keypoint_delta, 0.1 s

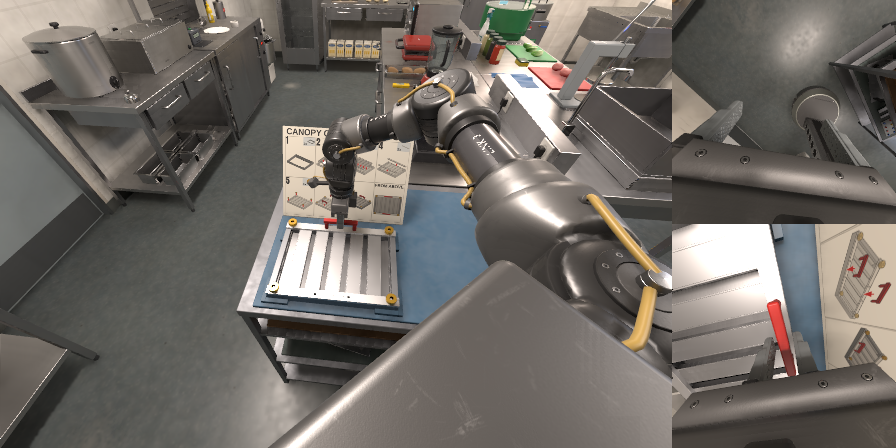R 15 614 566, 0 100 0, 10 0 99, 26. L -600 374 -51, 0 100 0, 82 0 57, 110. Base. Head -35 48. Camera 700, 0 74 67, 100 0 0

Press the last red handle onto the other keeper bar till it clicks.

R505476500500500500500500500 L500500500500500500500500500 B500500500
